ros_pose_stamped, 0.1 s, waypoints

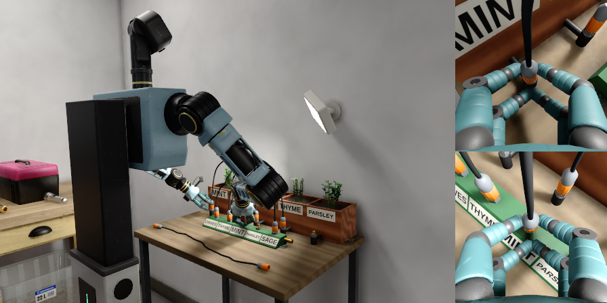R 484 -25 864, 52 42 -74, 64 -77 1, 13, tips 18 -15 130, 19 14 130, -19 6 128, -19 -4 128. L 570 274 855, 58 -47 -67, -64 -77 -2, 13, tips 19 12 129, 19 -17 130, -19 -4 128, -19 6 128. Base. Camera -537 -909 1305, 72 68 -11, 68 -73 -2
right_pose: {position: {x: 0.4845, y: -0.0252, z: 0.8636}, orientation: {x: -0.877, y: -0.320, z: -0.338, w: 0.118}}
right_gripper: {position: 0.0134}
right_thumb: {thumb_x: 0.0185, thumb_y: -0.0153, thumb_z: 0.1295}
right_index: {index_x: 0.0186, index_y: 0.0143, index_z: 0.1298}
right_middle: {middle_x: -0.0186, middle_y: 0.0057, middle_z: 0.1279}
right_ring: {ring_x: -0.0186, ring_y: -0.0038, ring_z: 0.1278}
left_pose: {position: {x: 0.5703, y: 0.2741, z: 0.8549}, orientation: {x: 0.857, y: -0.316, z: 0.386, w: 0.130}}
left_gripper: {position: 0.0134}
left_thumb: {thumb_x: 0.0191, thumb_y: 0.0125, thumb_z: 0.1293}
left_index: {index_x: 0.0186, index_y: -0.0171, index_z: 0.1302}
left_middle: {middle_x: -0.0186, middle_y: -0.0039, middle_z: 0.1278}
left_ring: {ring_x: -0.0186, ring_y: 0.0055, ring_z: 0.1278}
base: {forward: 0.0000, left: 0.0000, turn_left: 0.000}

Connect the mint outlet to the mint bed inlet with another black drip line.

right_pose: {position: {x: 0.4843, y: -0.0251, z: 0.8649}, orientation: {x: -0.878, y: -0.322, z: -0.335, w: 0.120}}
right_gripper: {position: 0.0000}
right_thumb: {thumb_x: 0.0186, thumb_y: 0.0108, thumb_z: 0.1157}
right_index: {index_x: 0.0186, index_y: -0.0247, index_z: 0.1028}
right_middle: {middle_x: -0.0186, middle_y: -0.0260, middle_z: 0.1028}
right_ring: {ring_x: -0.0186, ring_y: 0.0275, ring_z: 0.1024}
left_pose: {position: {x: 0.5702, y: 0.2739, z: 0.8562}, orientation: {x: 0.858, y: -0.316, z: 0.383, w: 0.131}}
left_gripper: {position: 0.0008}
left_thumb: {thumb_x: 0.0189, thumb_y: -0.0132, thumb_z: 0.1146}
left_index: {index_x: 0.0186, index_y: 0.0241, index_z: 0.1013}
left_middle: {middle_x: -0.0186, middle_y: 0.0278, middle_z: 0.1029}
left_ring: {ring_x: -0.0186, ring_y: -0.0255, ring_z: 0.1038}
base: {forward: -0.0002, left: 0.0001, turn_left: 0.000}
